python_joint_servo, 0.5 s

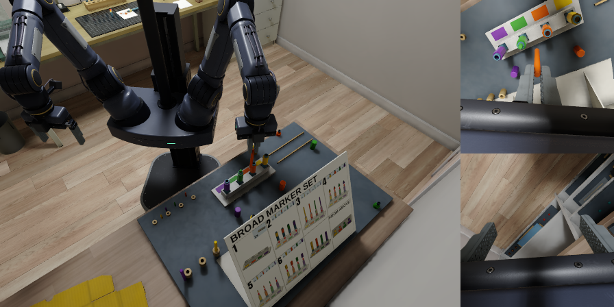R joints -29 8 -16 101 -18 78 18, 389 -200 1077, 0 0 -100, 0 100 0, 110. L joints -27 2 -46 94 -18 78 -2, 368 398 1079, 0 0 -100, -24 97 0, 8. Torso joints 495. Base. Camera 905 366 1726, -62 -4 -78, -9 100 2
right.servo_j([-0.506, 0.133, -0.271, 1.754, -0.312, 1.356, 0.318])
right.gripper.move(0.110)
left.servo_j([-0.466, 0.040, -0.796, 1.639, -0.312, 1.363, -0.039])
left.gripper.move(0.008)
torso.move(0.495)
base.move(0.000, 0.000, 0.000)

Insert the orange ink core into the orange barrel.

right.servo_j([-0.506, 0.134, -0.271, 1.754, -0.312, 1.355, 0.318])
left.servo_j([-0.463, -0.061, -0.794, 1.719, -0.389, 1.364, -0.038])
left.gripper.move(0.007)
